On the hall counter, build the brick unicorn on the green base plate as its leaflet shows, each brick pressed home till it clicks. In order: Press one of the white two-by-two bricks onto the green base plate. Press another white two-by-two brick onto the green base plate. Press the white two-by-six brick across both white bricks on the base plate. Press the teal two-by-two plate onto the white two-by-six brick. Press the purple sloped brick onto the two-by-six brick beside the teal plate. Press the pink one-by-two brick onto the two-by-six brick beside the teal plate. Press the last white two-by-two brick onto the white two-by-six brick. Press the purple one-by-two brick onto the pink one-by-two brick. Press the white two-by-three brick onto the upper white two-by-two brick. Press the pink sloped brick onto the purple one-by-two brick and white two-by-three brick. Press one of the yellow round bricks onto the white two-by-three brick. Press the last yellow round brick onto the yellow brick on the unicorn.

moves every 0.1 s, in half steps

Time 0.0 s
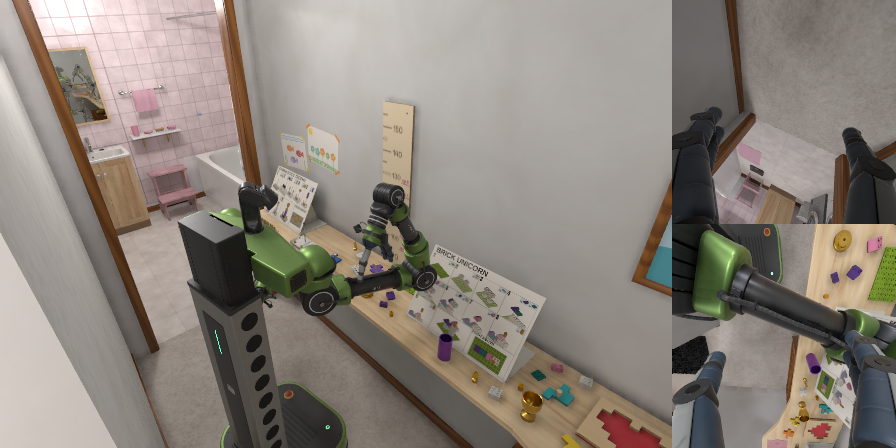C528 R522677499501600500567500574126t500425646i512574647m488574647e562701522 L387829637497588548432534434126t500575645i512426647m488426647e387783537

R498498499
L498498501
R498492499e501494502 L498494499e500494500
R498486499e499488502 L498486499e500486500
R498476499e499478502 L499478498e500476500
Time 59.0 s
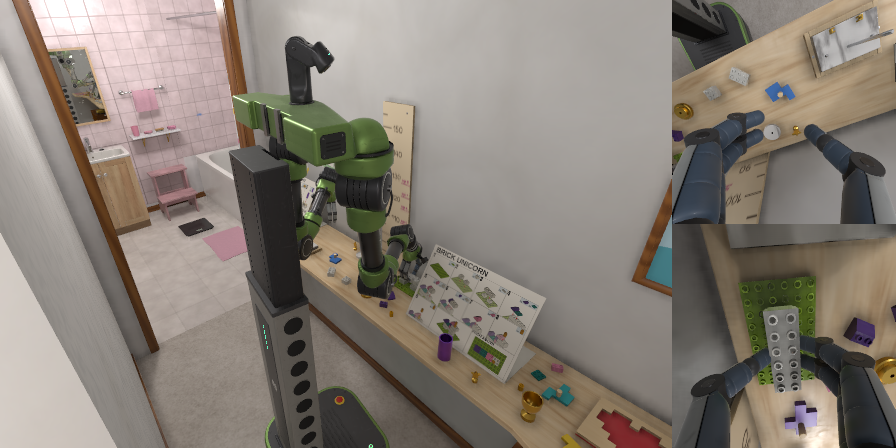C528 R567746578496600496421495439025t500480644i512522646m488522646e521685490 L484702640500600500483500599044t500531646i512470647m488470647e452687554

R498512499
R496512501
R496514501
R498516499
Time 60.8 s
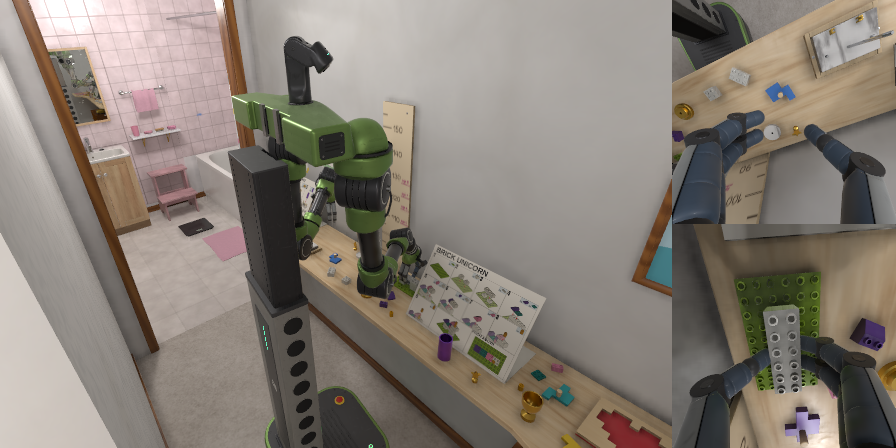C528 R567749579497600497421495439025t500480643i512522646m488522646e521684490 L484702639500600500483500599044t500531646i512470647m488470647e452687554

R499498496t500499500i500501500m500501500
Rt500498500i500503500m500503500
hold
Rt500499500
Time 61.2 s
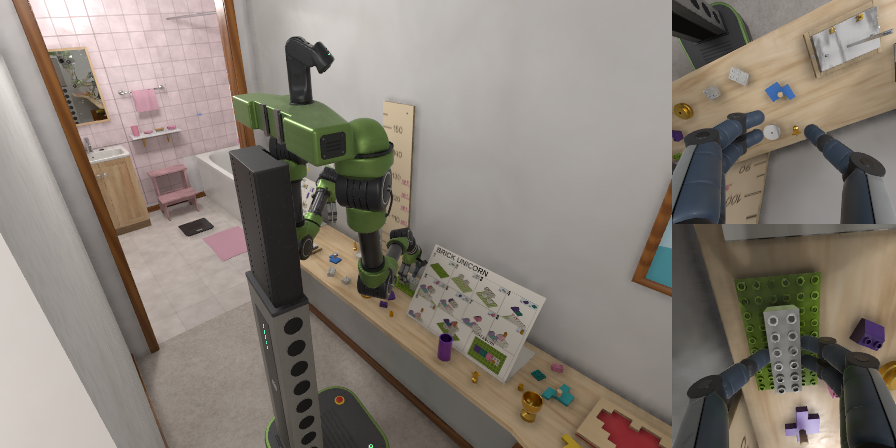C528 R567749579497600497421495439031t500477643i512525646m488525646e521685490 L484702640500600500483500599044t500531646i512470647m488470647e452687554

hold
R499494498
R499478498
R497456497
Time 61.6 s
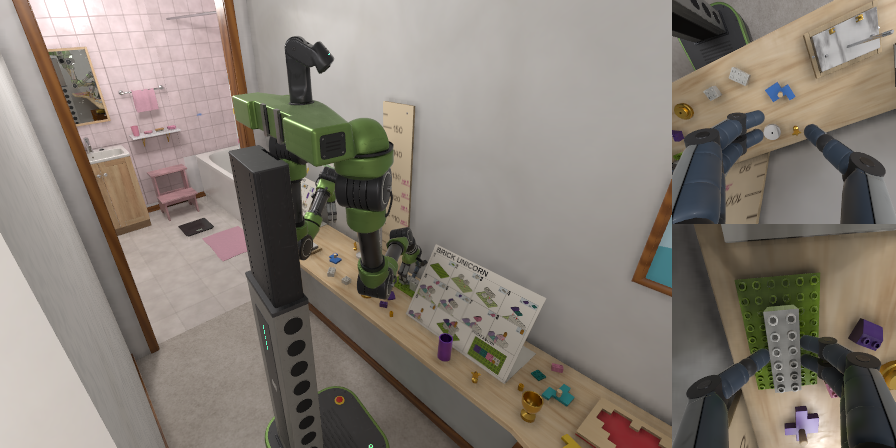C528 R567748578497600497421495439032t500476643i512525646m488525646e521685490 L484702639500600500483500599044t500531646i512470647m488470647e452687554

R480434480497504497500i500501500m500501500
R460424459494508493500t500497501m500502500
R436434428493514487500t500496501i500502500
R425450402492518484500t500499502i500498501m500498501
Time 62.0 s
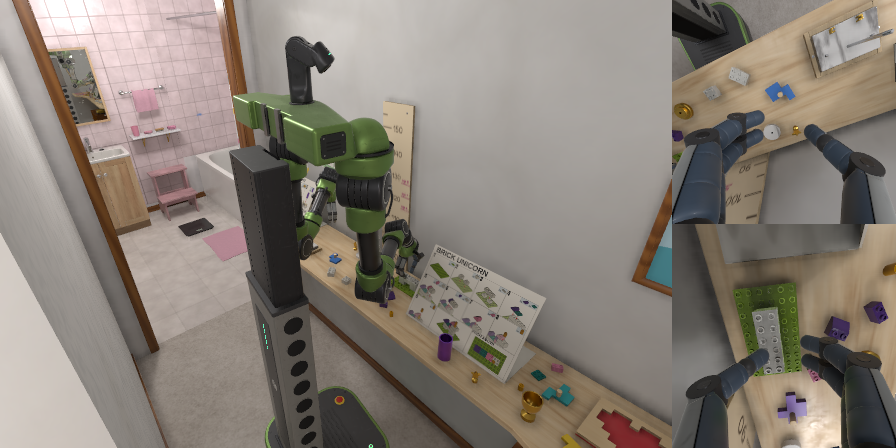C528 R562737573500600495419497442035t500474644i512526646m488526646e518686484 L484702640500600500483500599044t500531646i512470647m488470647e452687554

R428462382491524480500t500504500i500496500m500495500
R445464370490528478500t500501501i500498500m500498500
R471464365490532476500t500508498i500493498m500493498
R497462362488532476500t500499501i500500501m500501500
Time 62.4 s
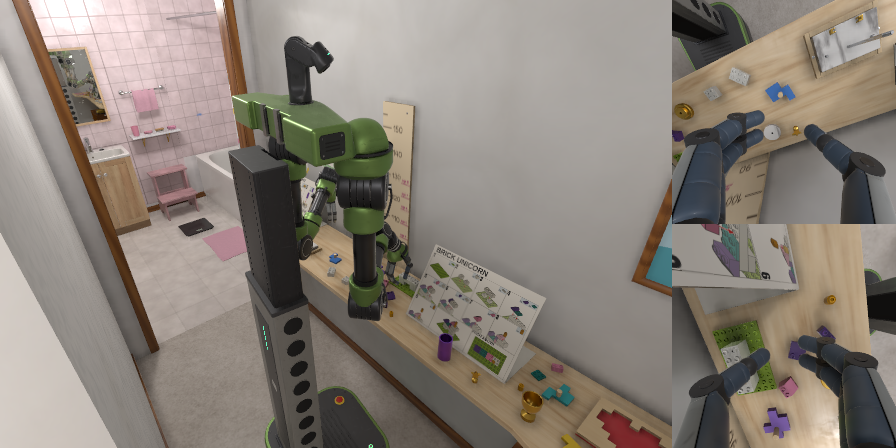C528 R552730552511599489411506455029t500477645i512523646m488523646e512688466 L484702639500600500483500599044t500531646i512470647m488470647e452687554

R525464365484534479500i500501501m500501501
R544466369479534483500i500502501
R564474374476536486500m500501500
R575480377474534488500
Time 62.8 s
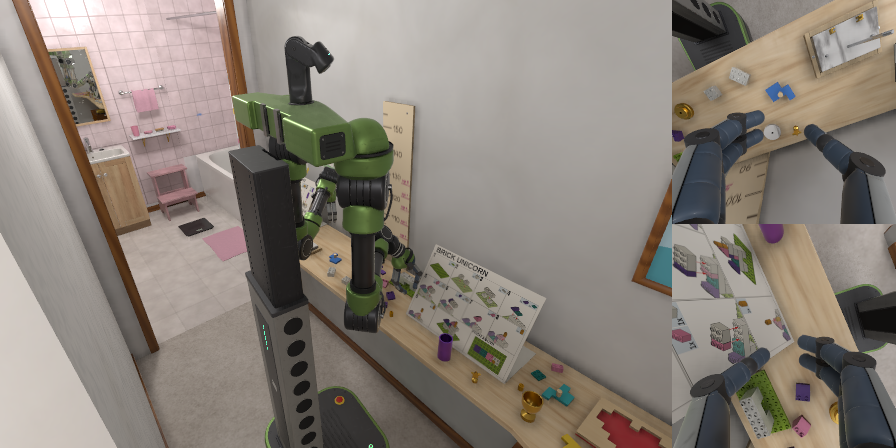C528 R558724530519595477405512472031t500476646i512523647m488524647e509687455 L484702639500600500483500599044t500531646i512470647m488470647e452687554

R587490380475534490500
R591496383476530488500
R596502386478528485500
R596506386479526483500
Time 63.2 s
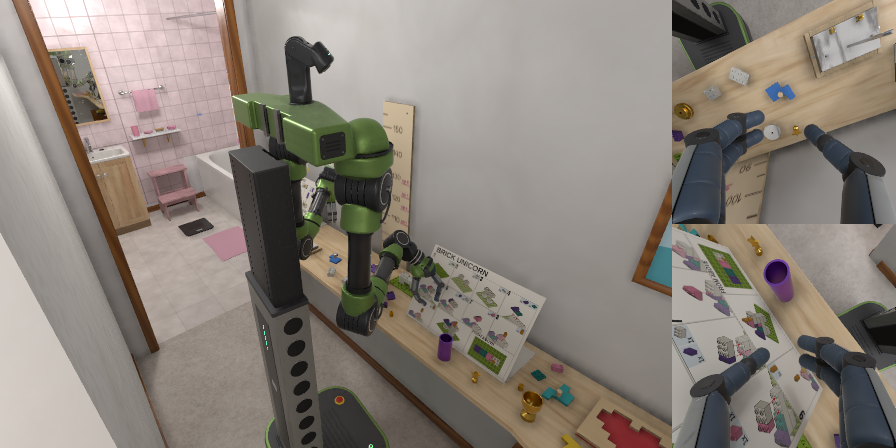C528 R573723510519590461402515489031t500476646i512523647m488524646e505687454 L484702639500600500483500599044t500531646i512470647m488470647e452687554

R598510385480522480500
R596514386481518476500
R594514385483514473500
R591514383484510469500
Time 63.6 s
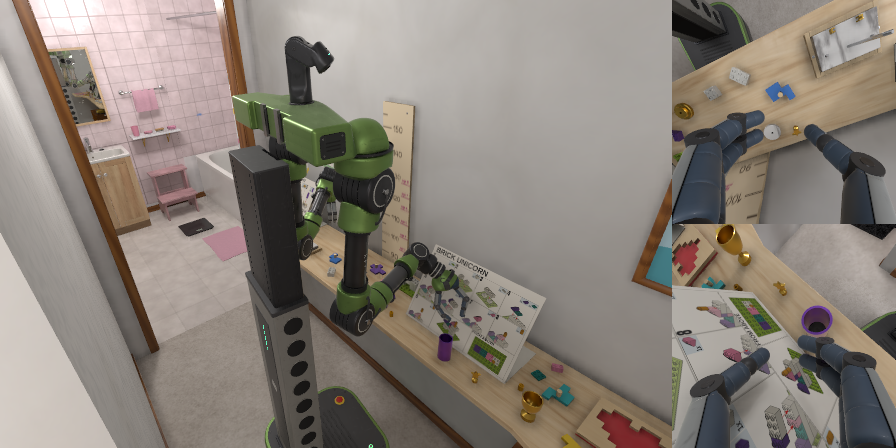C528 R590725490523583449404526499031t500475646i512523647m488524646e501686456 L484702639500600500483500599044t500531646i512470647m488470647e452687554

R587512382485506467500
R585512383485500465500
R581506384487496464500
R578502387488490464500
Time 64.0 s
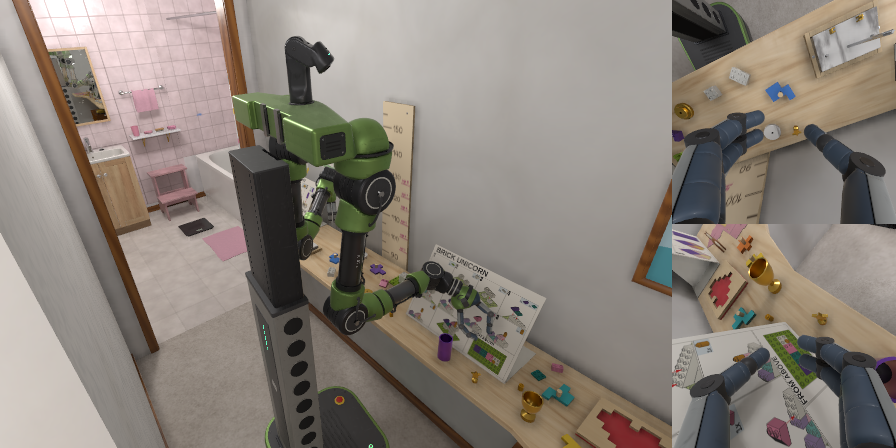C528 R606726471537573442410544498031t500475646i512523647m488524646e496686458 L484702639500600500483500599044t500531646i512470647m488470647e452687554

R576494393490484463500
R573488400490480463500
R570480411493474467500
R567478423497468474500
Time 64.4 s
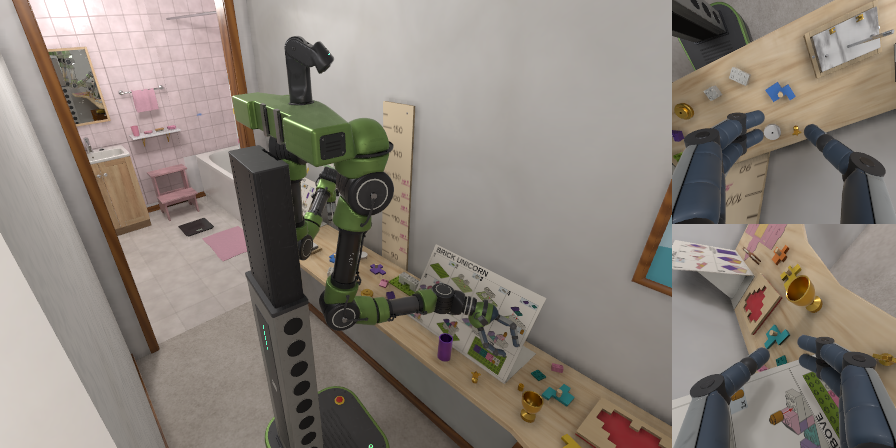C528 R620724453557560443422562488031t500475646i512523647m488524646e492685462 L484702639500600500483500599044t500531646i512470647m488470647e452687554

R562482438503462487500
R558492454506462498500
R546502471508468506500
R528512482507478511500
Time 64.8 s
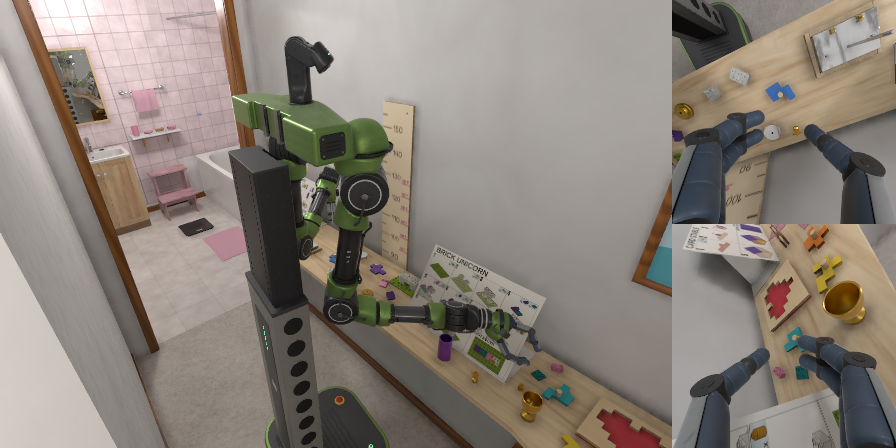C528 R630722445570558458429566473031t500475646i512523647m488524646e494686468 L484702639500600500483500599044t500531646i512470647m488470647e452687554

R517516487508486514500
R512516491508490514500e524504504 Le501498502
R514512492508492514500
R515514494508490514500
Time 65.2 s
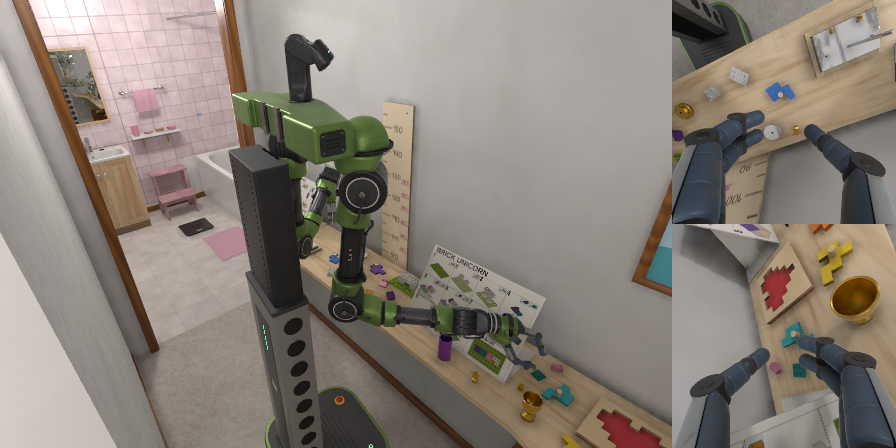C528 R634725444568565466427561470031t500475646i512523647m488524646e498686469 L484702639500600500483500599044t500531646i512470647m488470647e452687554

R524516496510486522500
R533530502514482531500
R541538508519482542500
R543538514523482550500
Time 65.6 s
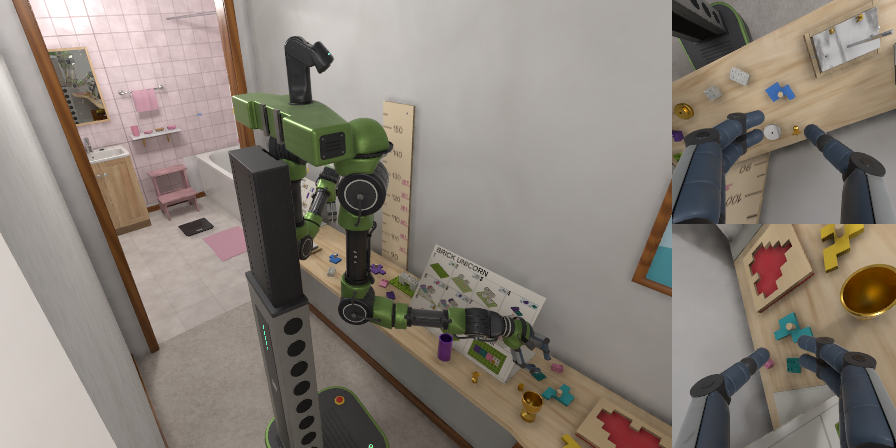C528 R639729444559577477420551467031t500475646i512523647m488524646e507688468 L484702639500600500483500599044t500531646i512470647m488470647e452687554

R541530522524484554500
R538522527523486556500
R536510534521488558500
R533500541520490559500
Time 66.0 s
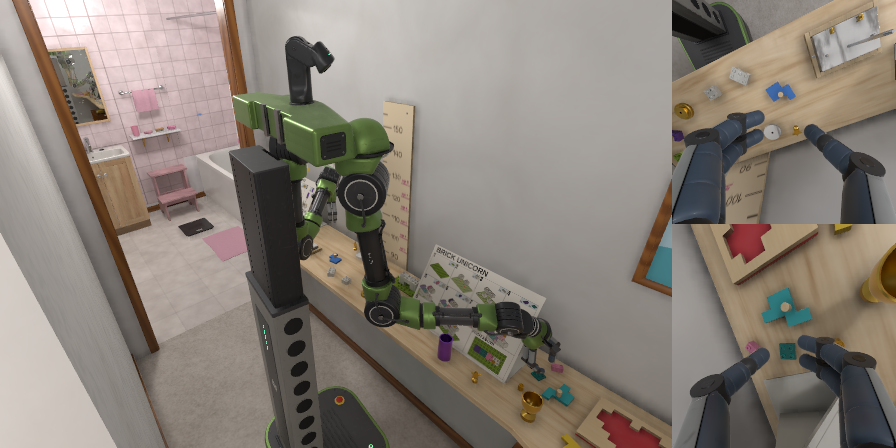C528 R645735449532594493410528465031t500475646i512523647m488524646e527686464 L484702639500600500483500599044t500531646i512470647m488470647e452687554

R527508540517492556500
R518526537513494550500
R509542527510496537500
R502546516
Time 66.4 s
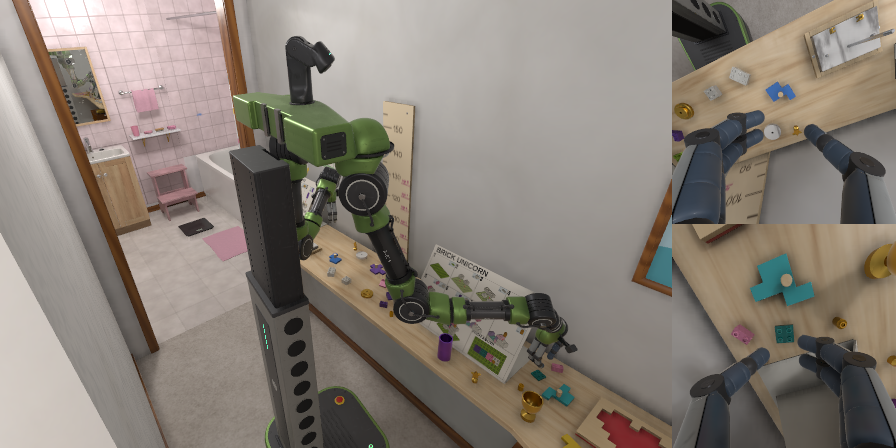C528 R649739456502600502407503463031t500475646i512523647m488524646e545681462 L484702639500600500483500599044t500531646i512470647m488470647e452687554

R497534505502500508500
R496518501
hold
hold
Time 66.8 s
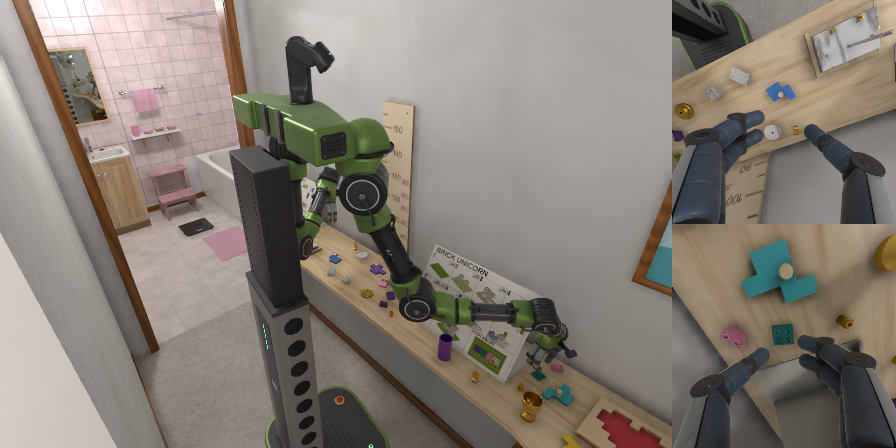C528 R649743456499600503407500463031t500475646i512523647m488524646e548680462 L484702639500600500483500599044t500531646i512470647m488470647e452687554

hold
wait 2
R498498501
R496498501
hold
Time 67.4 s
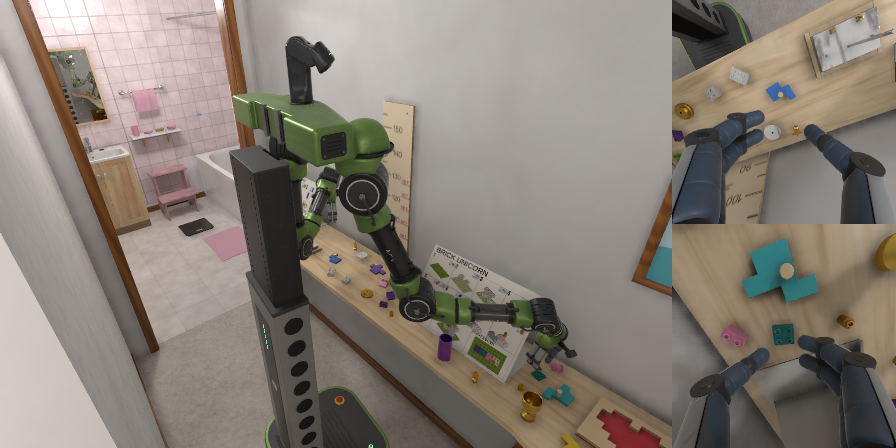C528 R649743456499600503407500463031t500475646i512523647m488524646e548680462 L484702639500600500483500599044t500531646i512470647m488470647e452687554

hold
R498498501
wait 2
R498512501
R499532498
R499550498
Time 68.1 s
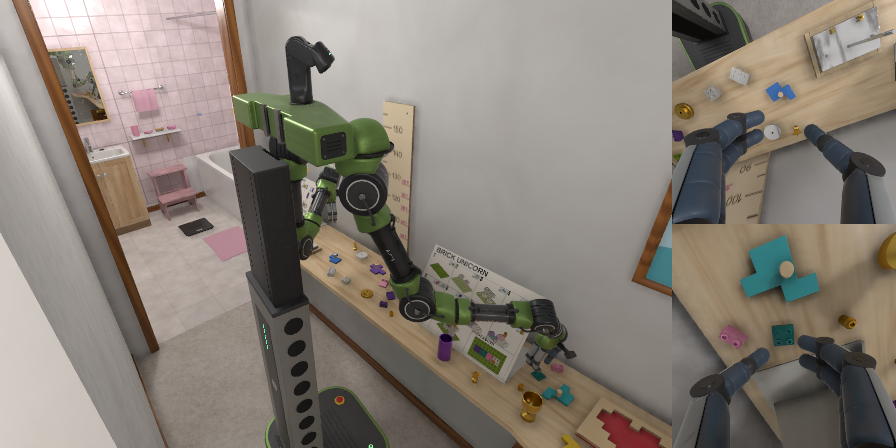C528 R649746457499600503407500463031t500475646i512523647m488524646e548680462 L484702639500600500483500599044t500531646i512470647m488470647e452687554

R499556498
R498546501
R498530501
R498514501
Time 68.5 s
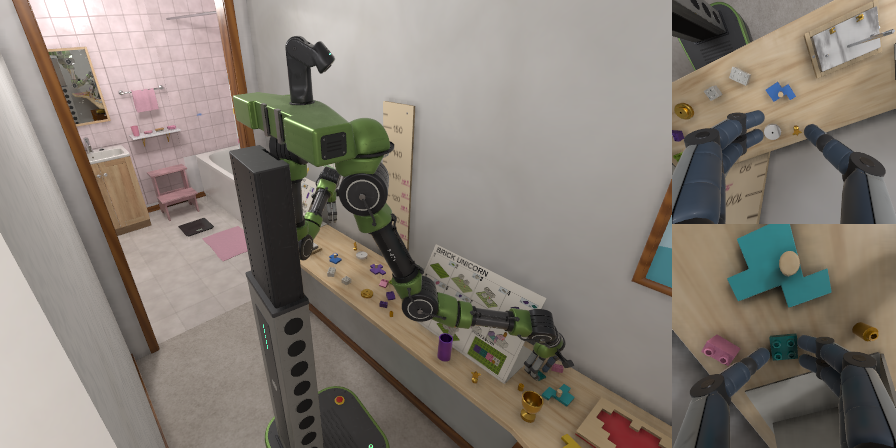C528 R649754456499600503407500463031t500475646i512523647m488524646e550680461 L484702639500600500483500599044t500531646i512470647m488470647e452687554

hold
hold
Rt500502500i500498500m500499500
Rt500505500i500495500m500496500
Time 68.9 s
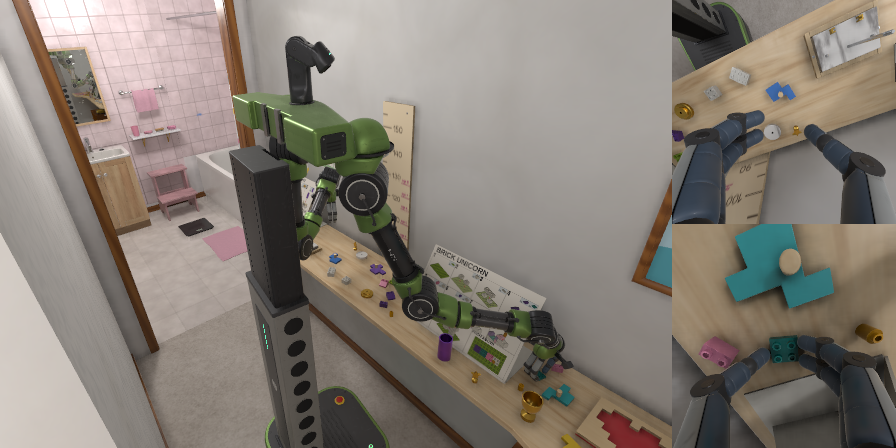C528 R649755456499600503407500463029t500476646i512522647m488523646e550679461 L484702639500600500483500599044t500531646i512470647m488470647e452687554

Rt500505500i500495500
Rt500505500i500495500m500496500
Rt500500499i500500499m500496500
Rt500499500m500496501
Rt500502499i500498499m500499500
Rt500508498i500494499m500497499
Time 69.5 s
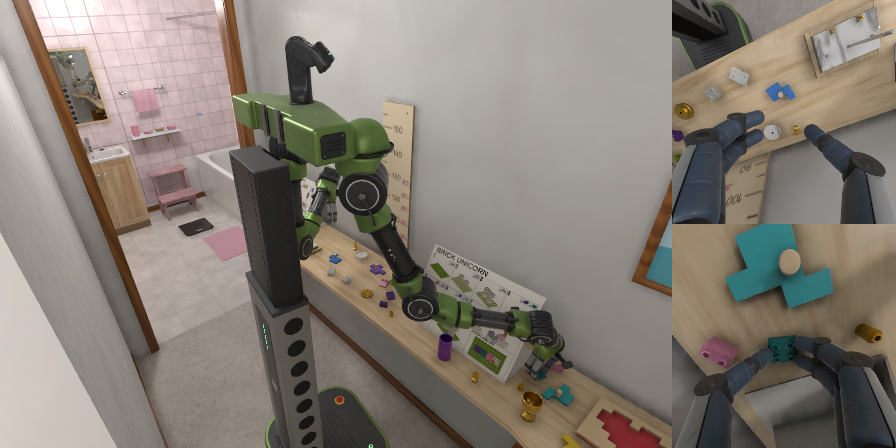C528 R649755456499600503407500463023t500479645i512520646m488518647e550680461 L484702639500600500483500599044t500531646i512470647m488470647e452687554

hold
Rt500505499
R498498501t500503499m500497499
R498496501t500504499i500496499
R498492501t500505499i500495499m500496499
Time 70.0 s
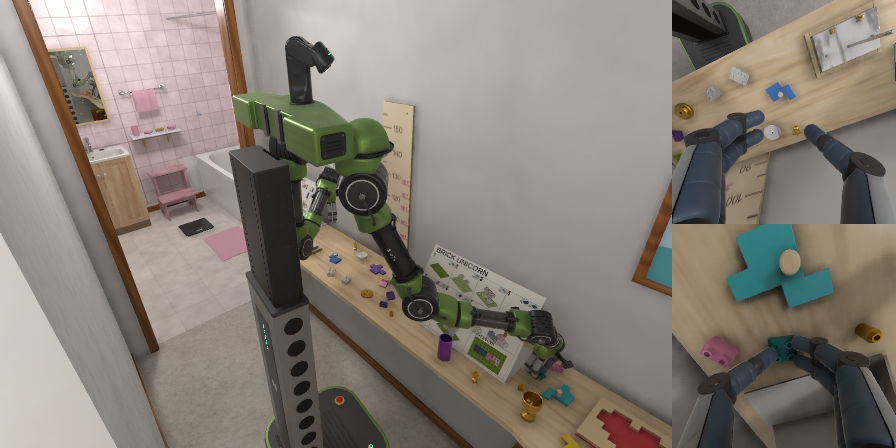C528 R649754456499600502407500463016t500484644i512517646m488517646e550680461 L484702639500600500483500599044t500531646i512470647m488470647e452687554

Ri500496499m500497499
R498494499i500495499m500497499
Rt500504499i500496499m500497499
Rt500503499
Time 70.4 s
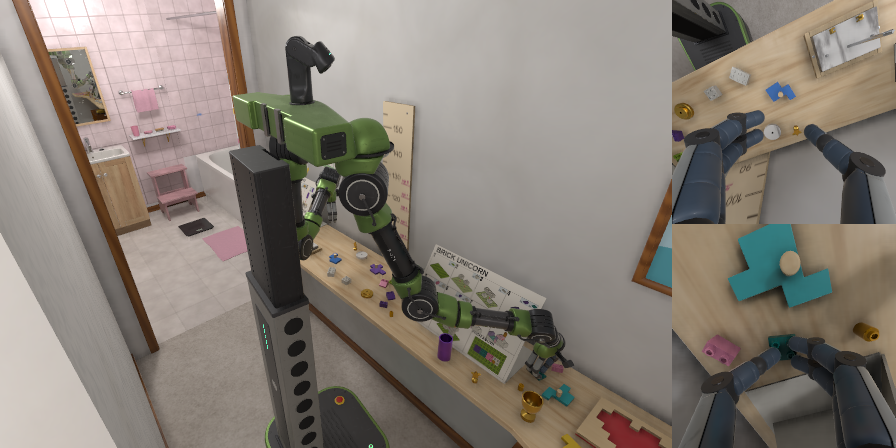C528 R649754456499600503407500463009t500487644i512514645m488514645e549680461 L484702639500600500483500599044t500531646i512470647m488470647e452687554

hold
Rt500504498i500496499m500497499
R498496501t500505498i500495499
Rt500506498m500496499
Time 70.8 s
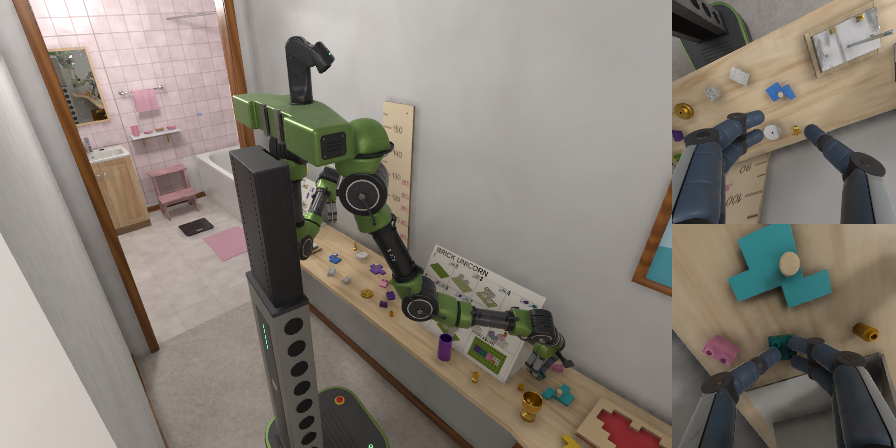C528 R649753456499600503407500463009t500487644i512514646m488514645e549680461 L484702639500600500483500599044t500531646i512470647m488470647e452687554

R498494501t500507497i500494498m500495499
R498492501t500508497i500493497m500494498
hold
Rt500509496i500492497m500493497
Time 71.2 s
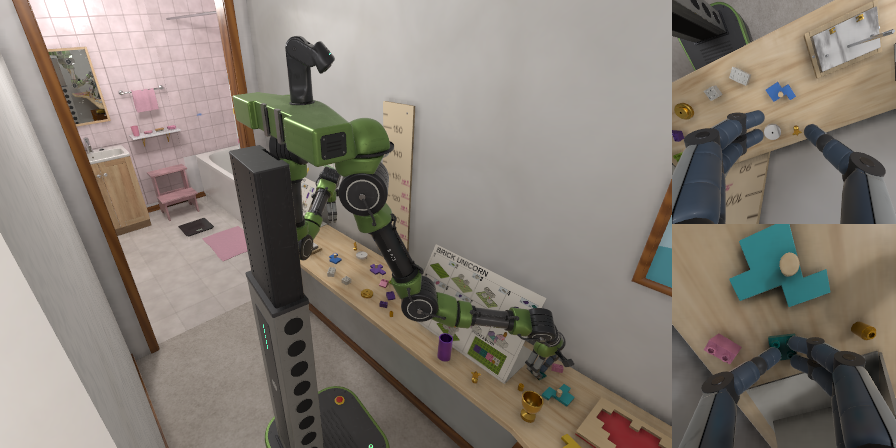C528 R649753456499600503407500463009t500488644i512514646m488514645e549680462 L484702639500600500483500599044t500531646i512470647m488470647e452687554

Rt500510495m500492497
Rt500511495i500491496
Ri500490496m500491497
hold
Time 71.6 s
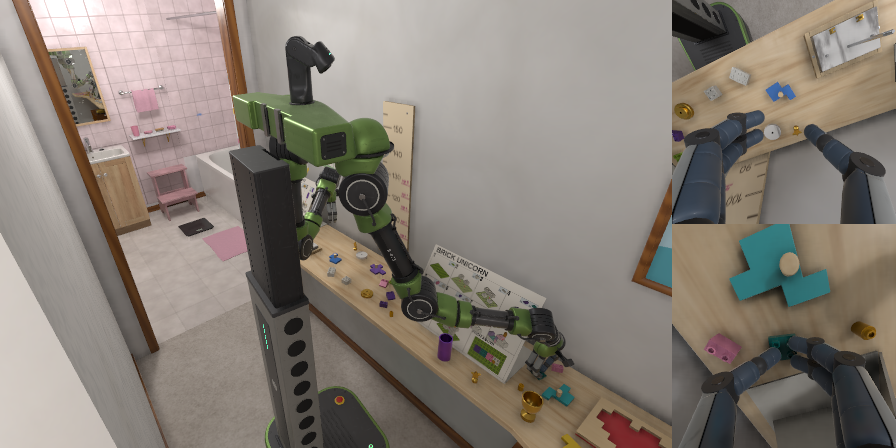C528 R649753456499600503407500463009t500488644i512514646m488514646e549680462 L484702639500600500483500599044t500531646i512470647m488470647e452687554

R498482499
R499460498
R494432491498494499500
R483410484494488500500
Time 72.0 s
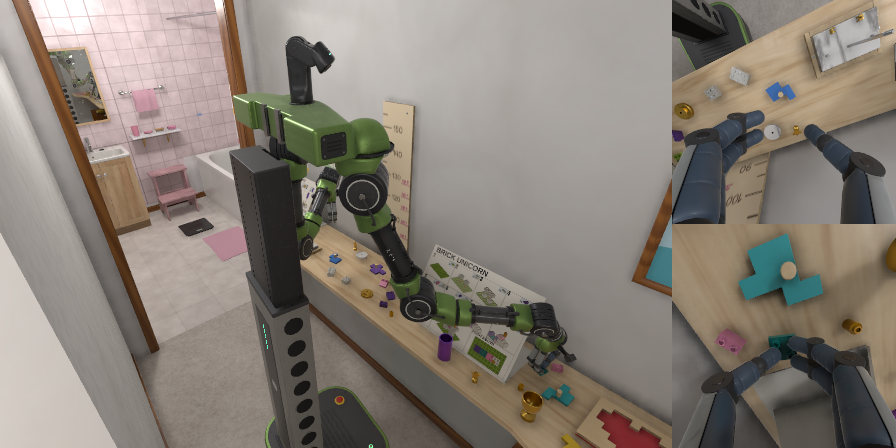C528 R649746456499600502408500461009t500488644i512514646m488514646e548680462 L484702639500600500483500599044t500531646i512470647m488470647e452687554

R464412464490474501500
R442430445484458500500
R428454436479442499500
R424468437476434496500
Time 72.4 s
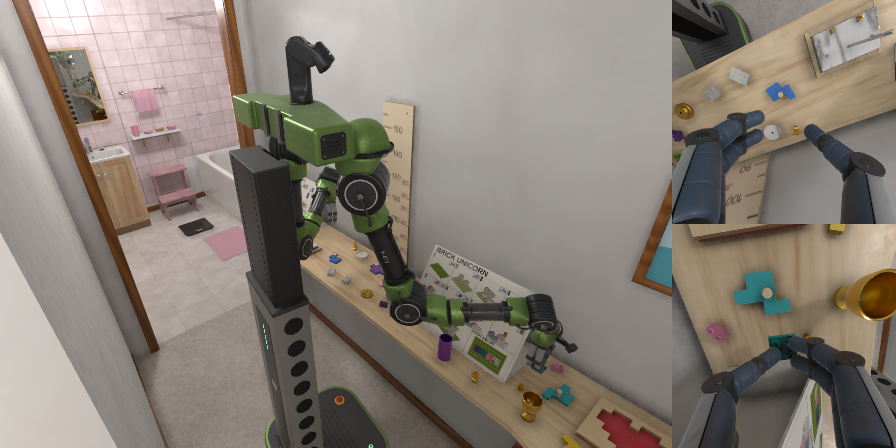C528 R640734447501600492420496440009t500488644i512514646m488514646e542683461 L484702639500600500483500599044t500531646i512470647m488470647e452687554

R425474451476428494500
R425478468478424493500
R425474491477422492500
R426472511477420492500
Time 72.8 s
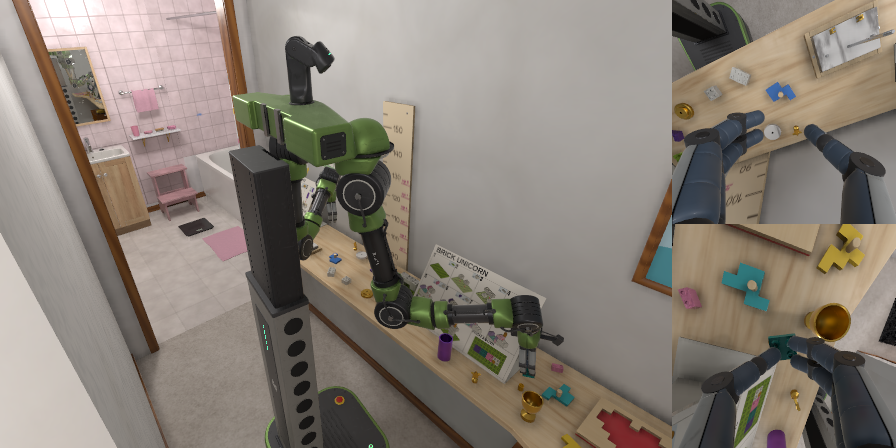C528 R627730441513597480453488412009t500488644i512514646m488514646e532685461 L484702639500600500483500599044t500531646i512470647m488470647e452687554

R427468536473418493500
R427466552472418495500
R428468564468418496500
R433470567466420496500
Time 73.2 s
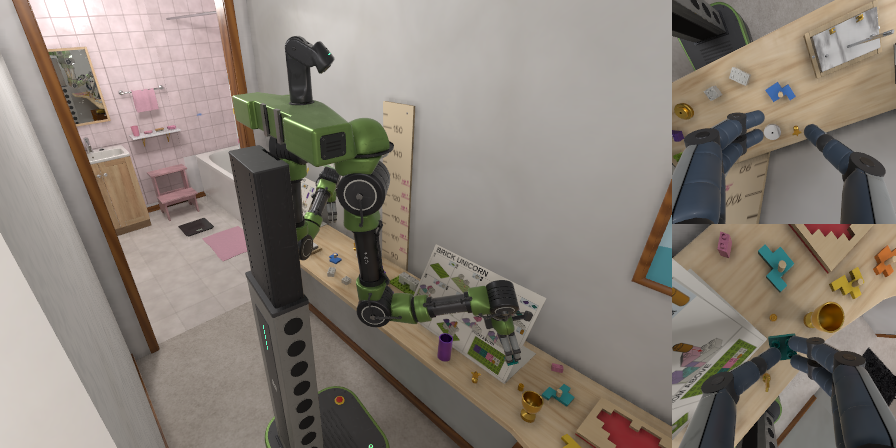C528 R616724450528592473498473404009t500488644i512514646m488514646e519687466 L484702639500600500483500599044t500531646i512470647m488470647e452687554

R439476568464420495500
R447478566461420494500
R457482563461420492500
R466484561460420490500
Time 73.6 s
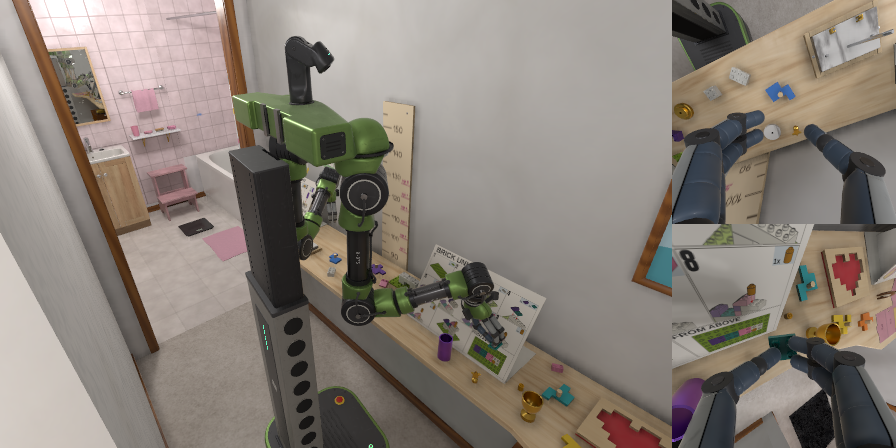C528 R607721461546584470539451422009t500488644i512514646m488514646e506688468 L484702639500600500483500599044t500531646i512470647m488470647e452687554

R474484560460420490500
R481482561462418489500
R484478566464418491500
R485476570466418490500
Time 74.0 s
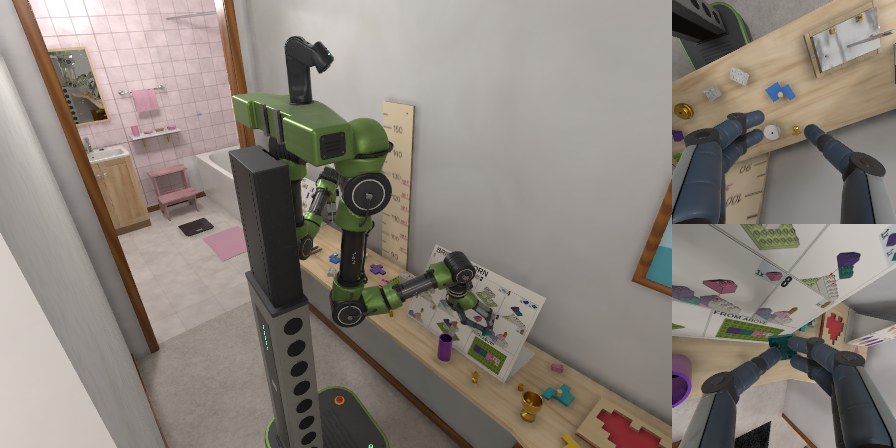C528 R605717472564574479564434461009t500488644i512514646m488514646e498687466 L484702639500600500483500599044t500531646i512470647m488470647e452687554

R484474574469418492500
R481472577469418494500
R477472578469418494500
R471472580472418495500
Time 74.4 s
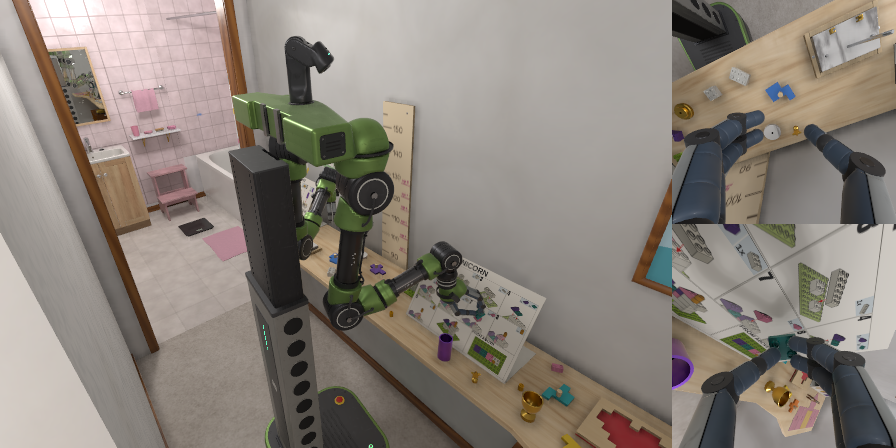C528 R602713486573569499568428508009t500488644i512514646m488514646e495686462 L484702639500600500483500599044t500531646i512470647m488470647e452687554

R467474581472418495500
R463472582472418497500
R457476580472418497500
R452476579473418499500
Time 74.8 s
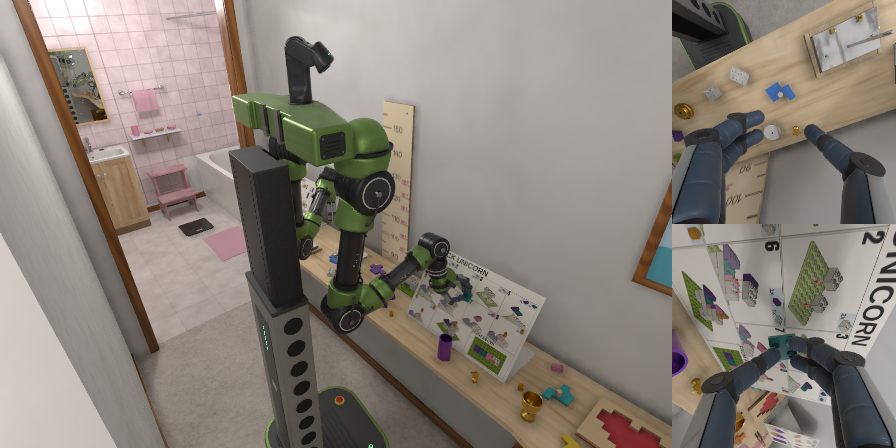C528 R595708501569569523552431550009t500488644i512514646m488514646e494686458 L484702639500600500483500599044t500531646i512470647m488470647e452687554

R447480576473418499500
R445482576473418499500
R443486573472418497500
R442490571472418497500
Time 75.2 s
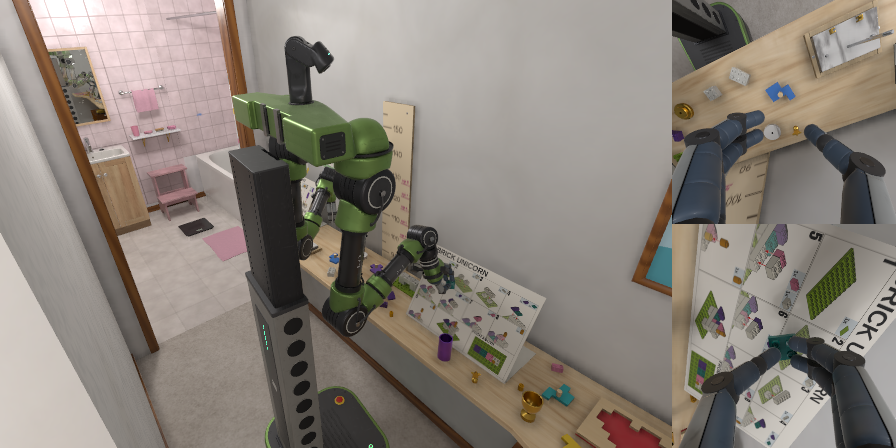C528 R585705515554574541519442579009t500488644i512514646m488514646e496685455 L484702639500600500483500599044t500531646i512470647m488470647e452687554

R439492568472418497500
R439496568470416497500
R441502565470416495500
R443508567469416494500
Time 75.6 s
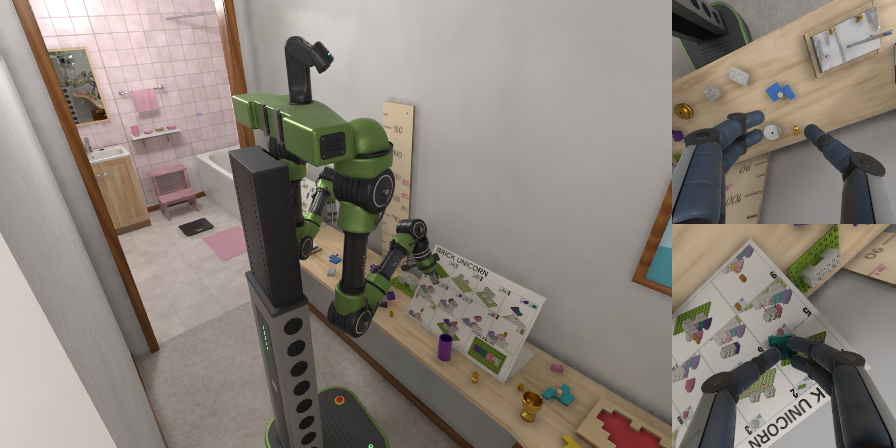C528 R575705526533581548476458587009t500488644i512514646m488514646e500686454 L484702639500600500483500599044t500531646i512470647m488470647e452687554

R447514566471416491500
R450518569470416489500
R452524570472416489500
R455528574472418487500
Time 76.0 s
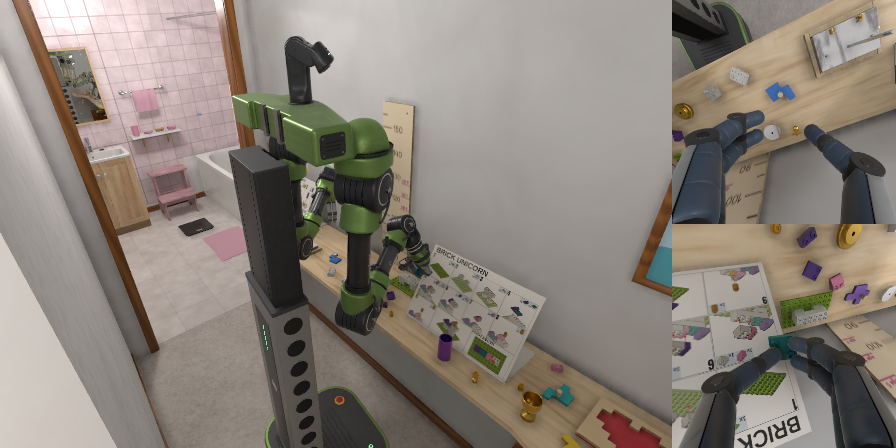C528 R566709539515588545433475570009t500488644i512514646m488514646e505687455 L484702639500600500483500599044t500531646i512470647m488470647e452687554

R458534575471418485500
R462536578473418484500
R465540579473418484500
R467542581475418482500
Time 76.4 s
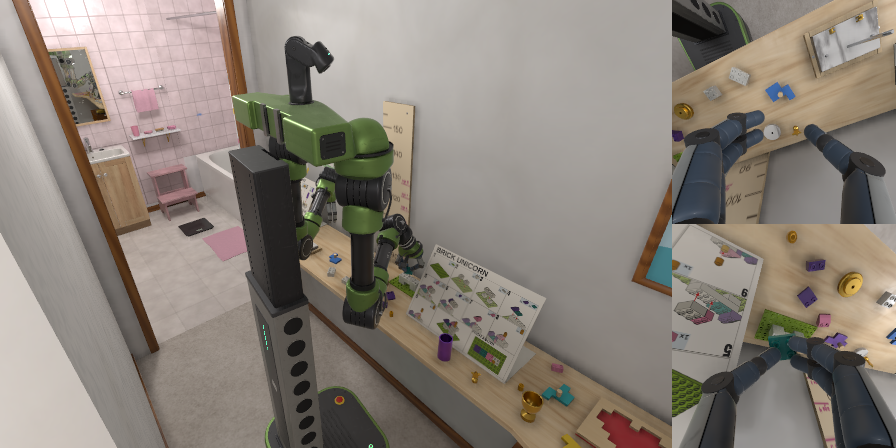C528 R559716552504594534406492533009t500488644i512514646m488514646e509687461 L484702639500600500483500599044t500531646i512470647m488470647e452687554

R470544582475418482500
R474544581475420484500
R486540580474422486500
R499536575472422489500
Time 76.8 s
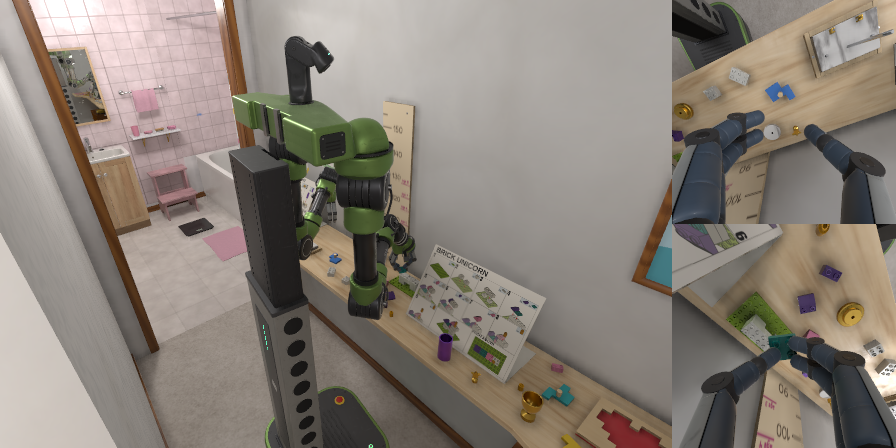C528 R555723566501598519401504487009t500488644i512514646m488514646e513688470 L484702639500600500483500599044t500531646i512470647m488470647e452687554

R521530565471426493500
R545524552473432499500
R565530537476444504500
R576544522481454507500
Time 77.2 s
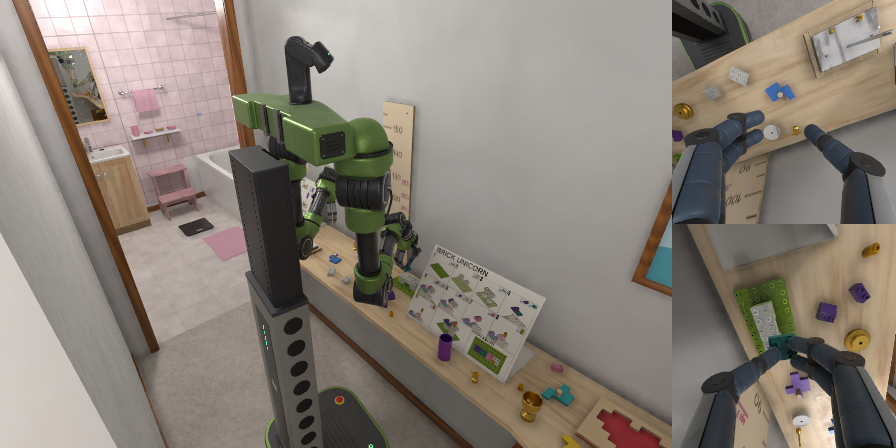C528 R563729575497600502414499450009t500488644i512514646m488514646e517686483 L484702640500600500483500599044t500531646i512470647m488470647e452687554

R560556507489470507500
R535556499495484503500
R512540497
R501520498
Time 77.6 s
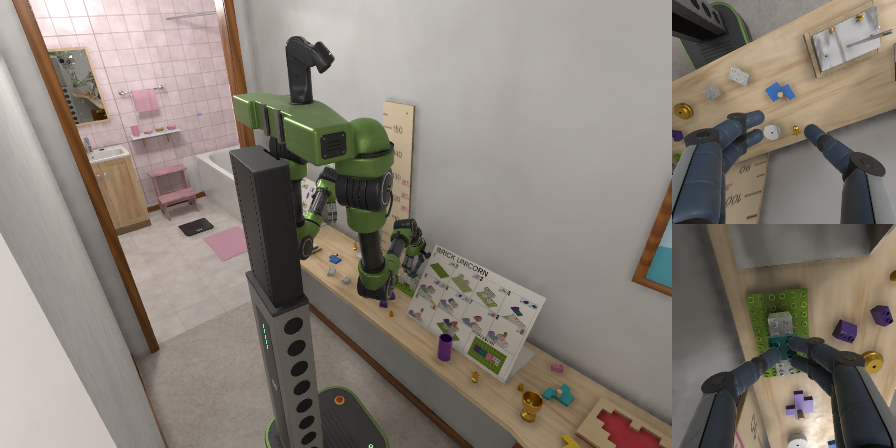C528 R569738575495600498419494441009t500488644i512514646m488514646e521685488 L484702640500600500483500599044t500531646i512470647m488470647e452687554

R498506499502500499500
hold
hold
L499498498
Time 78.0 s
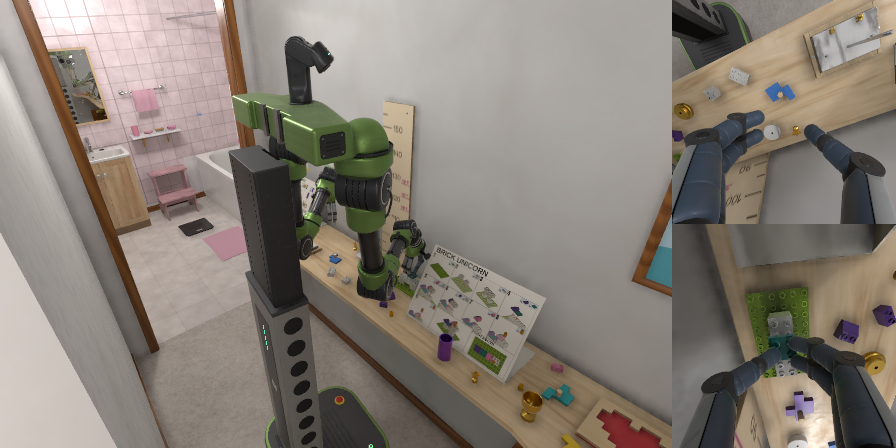C528 R569738576495600498419495441009t500488644i512514646m488514646e521685487 L484702640500600500483500599044t500531646i512470647m488470647e452687554

hold
R499498496
R498498494
hold
hold
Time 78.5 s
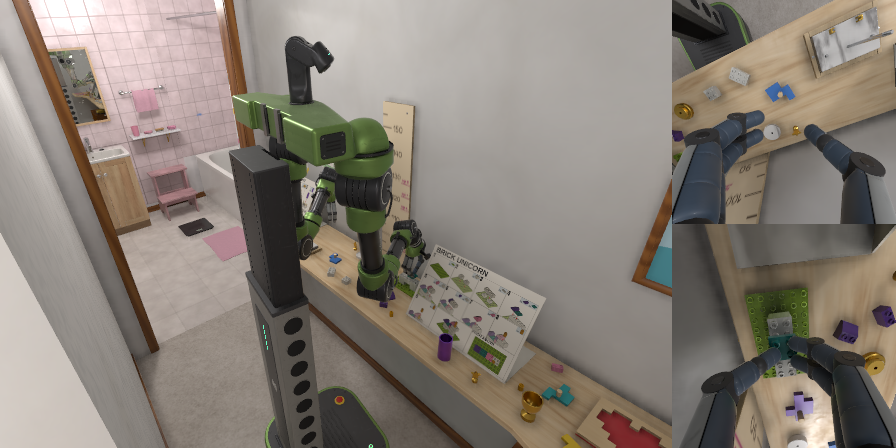C528 R569738575495600498419495441009t500488644i512514646m488514646e521685487 L484702640500600500483500599044t500531646i512470647m488470647e452687554

hold
R501504496500498500500
R503510495501498502500
R503514495
R501514496
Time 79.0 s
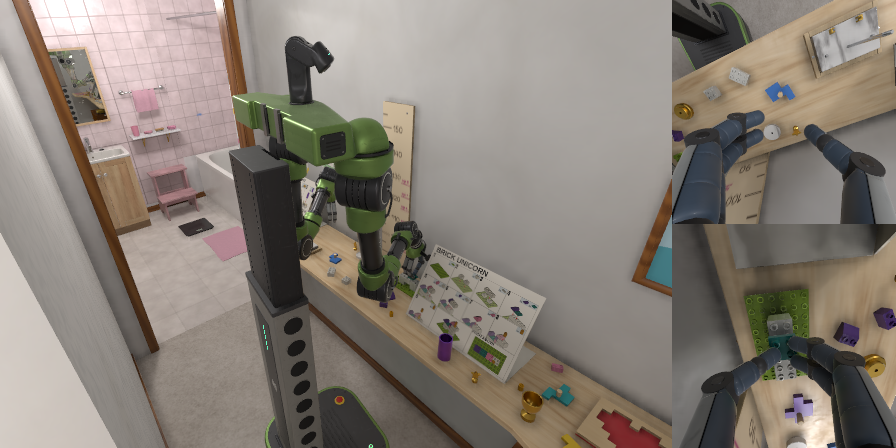C528 R569740575494600498420494440009t500488644i512514646m488514646e521685487 L484702640500600500483500599044t500531646i512470647m488470647e452687554

R498510501
R494510502
R494514502
R497516497
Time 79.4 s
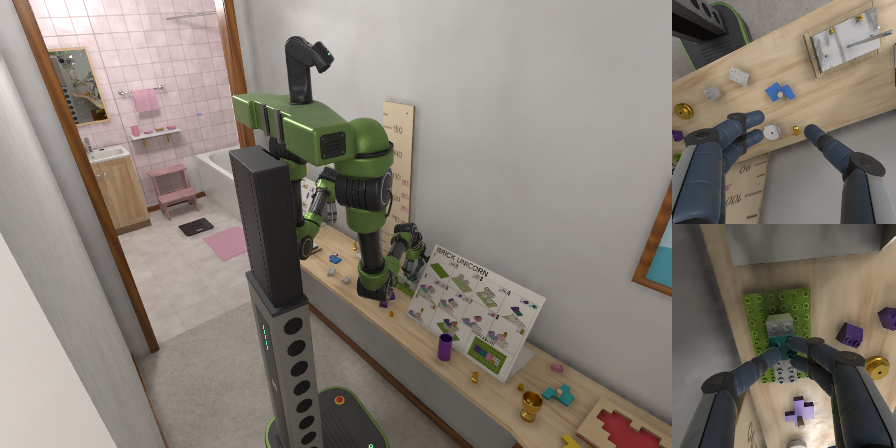C528 R569742575494600498420494440009t500488644i512514646m488514646e521685487 L484702640500600500483500599044t500531646i512470647m488470647e452687554

R498518494
R498520494
R498520494
hold
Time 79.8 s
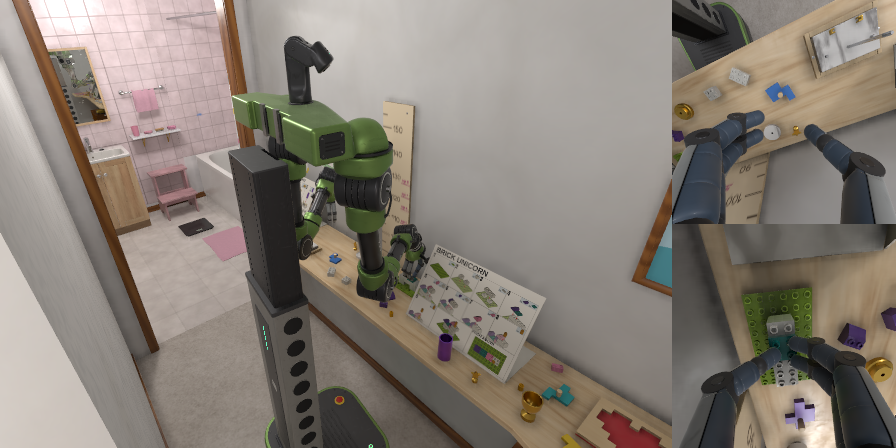C528 R569743575494600499420495440009t500488643i512514646m488514646e521685487 L484702639500600500483500599044t500531646i512470647m488470647e452687554

hold
R499506496
R499500496500500500500t500506497i500494498m500495498
R499498498t500498500i500501500m500501500
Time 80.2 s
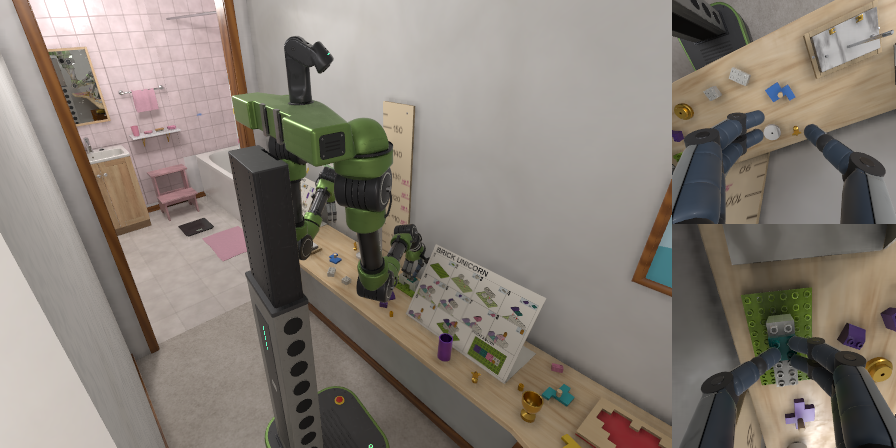C528 R569743575494600499420494440009t500488643i512514645m488514646e521685487 L484702640500600500483500599044t500531646i512470647m488470647e452687554

Rt500492502i500505501m500505501
Rt500491502i500507501m500506501
R497498497i500507501m500506501
Rt500497501i500503501
